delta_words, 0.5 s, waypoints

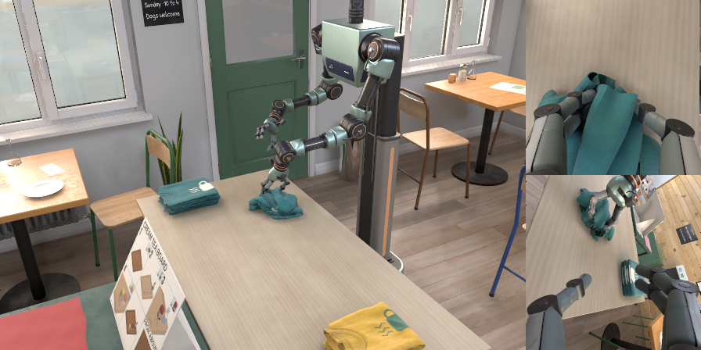R -22 864 2145, -30 44 -85, -52 -82 -24, 61, tips 0 -39 146, 12 39 146, -12 38 147. L 12 984 1880, -21 92 32, 90 5 43, 46, tips 0 32 145, 12 -31 146, -12 -31 146. Base. Camera 1035, -2 43 90, 100 4 0

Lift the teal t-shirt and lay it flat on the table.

R right 0 close 1t500500500i500500499m500500501 L left 1 close 37t500480495i500516497m500516497 B500500500
